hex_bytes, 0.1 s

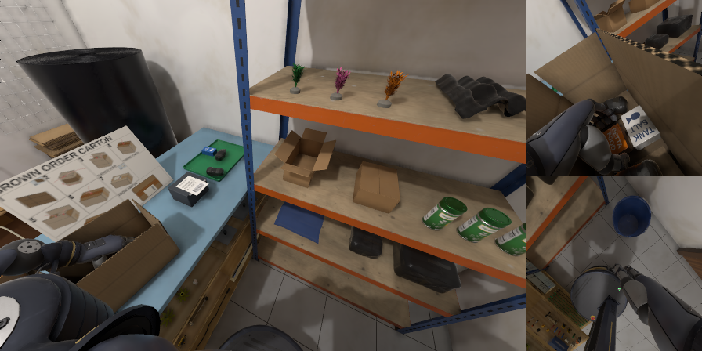R 376 589 -157, -83 47 29, 47 88 -8, 30, tips 56 104 74, 27 144 97, 4 153 102, -18 145 97, -40 122 85. L -425 579 215, 13 99 -10, -59 0 -81, 62, tips 15 -8 124, 21 -83 125, 4 -86 125, -12 -83 121, -27 -86 110. Base. Head 17 43. Camera 1400, 0 68 73, 100 0 0

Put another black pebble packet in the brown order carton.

800800800800800800B1C800800800800800800800800800800800800800800800823801719800800800636800800800800800800800800800800800800800800800800800800800800
